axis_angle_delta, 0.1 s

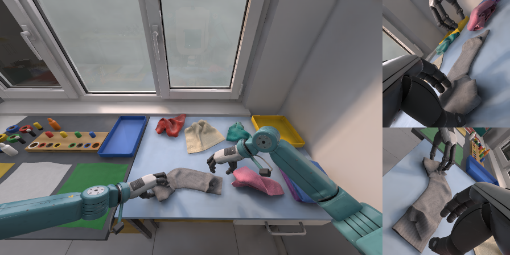R 464 -117 802, 0 0 -100, 21 98 0, 40, tips 15 19 124, 21 74 125, 4 75 126. L 421 133 739, 25 -28 -93, -59 71 -38, 51, tips 15 -14 124, 21 -80 125, 4 -80 125. Base. Head 0 43. Camera 178 0 1302, 73 0 -68, 0 -100 0

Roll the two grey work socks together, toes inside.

right gripper: 4.0; thumb: 0.0 0.0 0.0; index: 0.0 0.0 0.0; middle: 0.0 -0.1 0.0
left position: 0.0 0.0 -0.3; gripper: 5.2; thumb: 0.0 0.0 0.0; index: 0.0 0.0 0.0; middle: 0.0 0.0 0.0
base: 0.0 0.0 0.0
